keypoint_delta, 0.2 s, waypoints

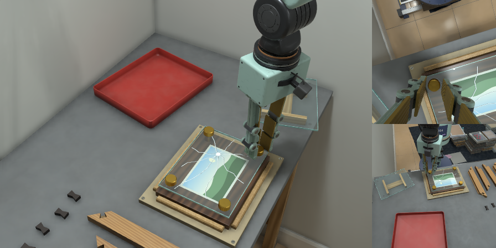R 186 730 732, 0 100 0, -82 0 -58, 34. Camera 808, 2 68 74, 100 -2 0

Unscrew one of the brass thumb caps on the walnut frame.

R500501500510499465490499533
